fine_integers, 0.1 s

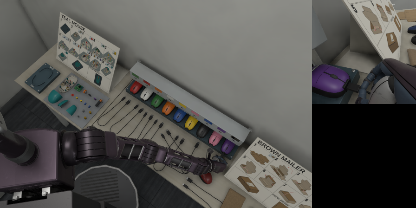R 67 -715 32, 60 -41 -69, -66 -74 -13, 0, tips 15 31 90, 16 42 91, 6 38 54, -8 35 49, -18 35 44. Base. Camera -182 -317 1293, 43 -8 -90, -15 -99 2
6705,-71467,3172,25418,-10494,11487,0,1519,3131,8964,1613,4221,9103,562,3772,5439,-809,3532,4858,-1806,3475,4418,0,0,0

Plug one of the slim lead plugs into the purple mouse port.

7403,-71942,3145,25129,-10571,11835,0,1489,3493,8830,1699,3793,8877,559,3729,5464,-809,3535,4832,-1779,3491,4411,-3,4,-4
